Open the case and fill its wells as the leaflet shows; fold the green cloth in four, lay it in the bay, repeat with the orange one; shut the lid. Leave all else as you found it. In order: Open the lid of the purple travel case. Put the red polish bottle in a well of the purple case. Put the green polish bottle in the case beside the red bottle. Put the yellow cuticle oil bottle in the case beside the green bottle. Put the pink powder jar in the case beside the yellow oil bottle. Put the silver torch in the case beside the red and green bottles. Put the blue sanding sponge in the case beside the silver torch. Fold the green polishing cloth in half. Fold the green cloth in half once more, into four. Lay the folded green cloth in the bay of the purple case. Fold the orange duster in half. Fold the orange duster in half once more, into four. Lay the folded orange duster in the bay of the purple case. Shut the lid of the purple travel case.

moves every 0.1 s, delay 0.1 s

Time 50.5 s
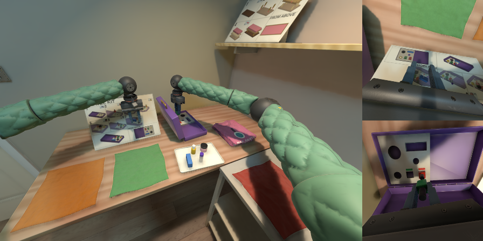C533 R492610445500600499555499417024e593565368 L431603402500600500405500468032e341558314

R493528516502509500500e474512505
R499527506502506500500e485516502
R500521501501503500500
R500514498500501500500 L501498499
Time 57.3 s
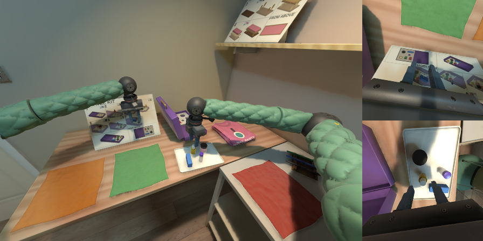C533 R516617371500600500542500409045e639572345 L431602402500600500405500468032e341558314

R500517499
R501524499
R501525499
R501524498
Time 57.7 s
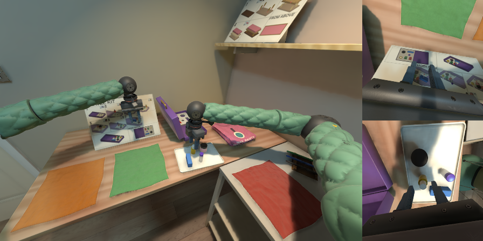C533 R516622371500600500542500409045e639575345 L431602402500600500405500468032e341558314

R500519499
R500509499
R500502499
hold
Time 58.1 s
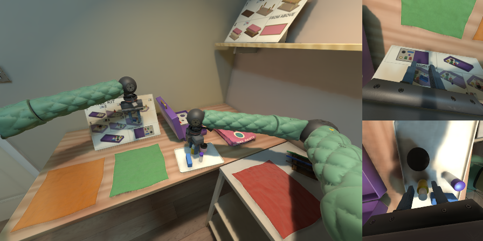C533 R516632371500600500542500409045e639579344 L431602402500600500405500468032e341558314

R500499499500500500460
R500499499500500500460
R499499499500500500460
R499498499500500500470
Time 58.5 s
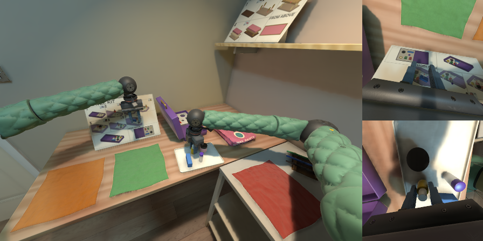C533 R517632371500600500542500409030e639579344 L431602402500600500405500468032e341558314

hold
hold
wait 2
R500489501
R500480505e498490504
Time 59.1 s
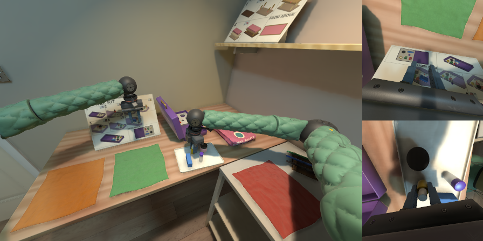C533 R516632371500600500542500409025e639579344 L431602402500600500405500468032e341558314

R498473518
R496471532
R494475542
R493481547
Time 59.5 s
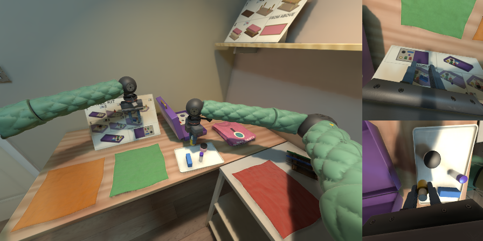C533 R515621381500600499542499409025e637574346 L431602402500600500405500468032e341558314

R490485549501500500500
R487486548e472495518
R483487549e467494520
R480488549e463494521
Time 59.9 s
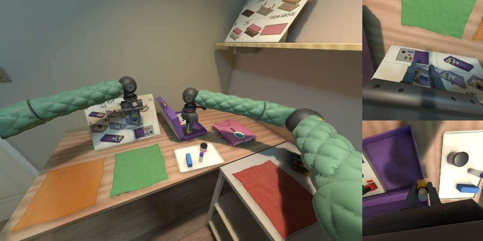C533 R512616399500600499542499409025e628571352 L431602402500600500405500468032e341558314

R477491547e460496521
R476492547
R477493547
R478494548
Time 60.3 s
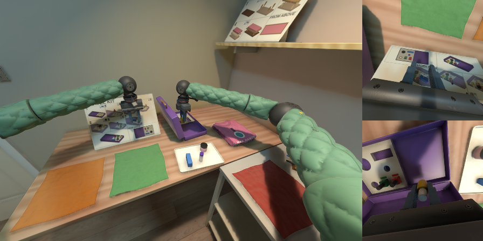C533 R502611423500600499542499409025e614567360 L431602402500600500405500468032e341558314

R479496547
R479496549e449497516
R480497547e450495513
R480497547e444497513
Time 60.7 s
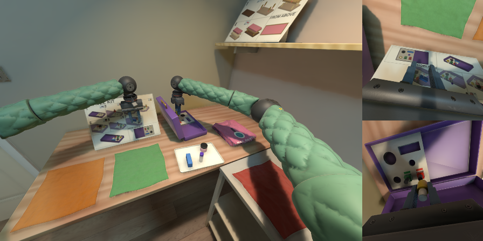C533 R493610444500600499542499409025e596567367 L431603402500600500405500468032e341558314

R480502546e442499510
R482507543
R489518528
R495527513
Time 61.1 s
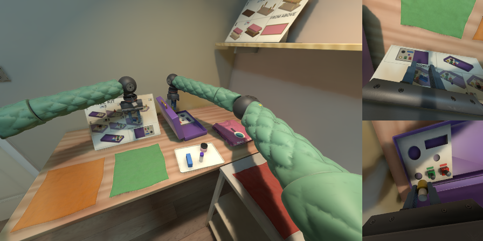C533 R485611461500600499542499409025e575564371 L431602402500600500405500468032e341558313

R501527504
R501520500
R501514498
R500509498
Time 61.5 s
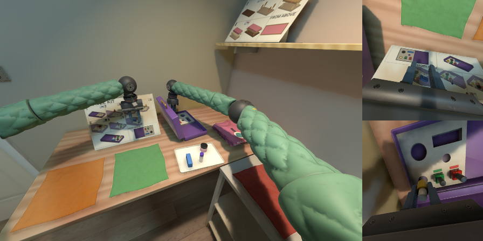C533 R484623465500600500542500409025e571569371 L432602402500600500405500468032e341558313

R500507499
R501505499
R502503499
hold
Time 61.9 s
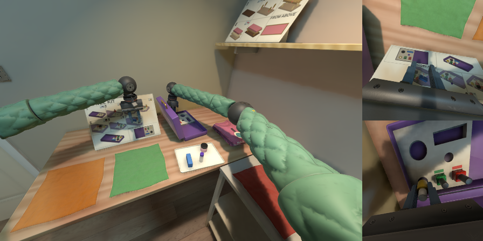C533 R484626465500600500542500409025e571571371 L431602402500600500405500468032e341558313

R501498499
hold
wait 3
R502498498
hold
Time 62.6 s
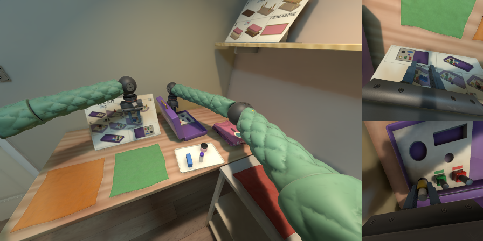C533 R484627465500600500542500409025e571572371 L431602402500600500405500468032e341558313

R502498499
hold
hold
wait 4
R501500499
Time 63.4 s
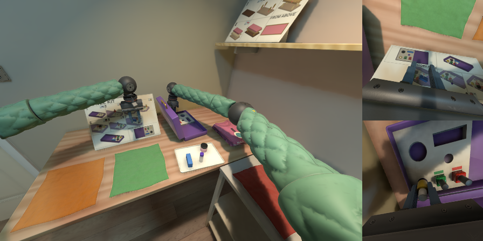C533 R484627465500600500542500409025e571572371 L431602402500600500405500468032e341558313

R501502499
R501504499
R501504499e488504500
R501504499e488503500
